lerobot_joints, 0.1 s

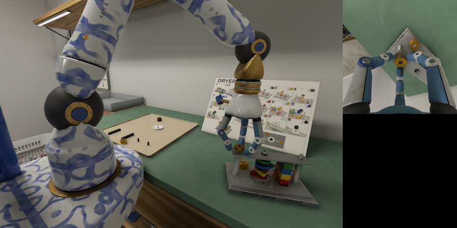R joints 19 20 -33 113 14 50 -2, 333 -298 110, 0 -1 -100, 54 -84 1, 35, tips 0 -26 147, 22 13 146, -22 13 146. Torso joints 522. Base. Camera -96 -367 320, 79 55 -29, 57 -82 0
{"j1.pos": 19.2, "j2.pos": 19.6, "j3.pos": -33.1, "j4.pos": 113.5, "j5.pos": 13.6, "j6.pos": 50.4, "j7.pos": -2.0, "grip.pos": 25, "thumb_x.pos": 0.0, "thumb_y.pos": -25.8, "thumb_z.pos": 146.8, "index_x.pos": 22.3, "index_y.pos": 13.0, "index_z.pos": 146.4, "middle_x.pos": -22.0, "middle_y.pos": 13.0, "middle_z.pos": 146.4, "t1.pos": 522.0, "forward.pos": 0.0, "left.pos": 0.0, "turn_left.pos": 0.0}

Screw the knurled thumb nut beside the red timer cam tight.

{"j1.pos": 24.6, "j2.pos": 18.5, "j3.pos": -26.8, "j4.pos": 113.5, "j5.pos": 10.8, "j6.pos": 50.1, "j7.pos": -29.1, "grip.pos": 25, "thumb_x.pos": 0.0, "thumb_y.pos": -25.8, "thumb_z.pos": 146.8, "index_x.pos": 22.2, "index_y.pos": 13.2, "index_z.pos": 146.2, "middle_x.pos": -22.1, "middle_y.pos": 13.1, "middle_z.pos": 146.4, "t1.pos": 522.0, "forward.pos": 0.0, "left.pos": 0.0, "turn_left.pos": 0.0}
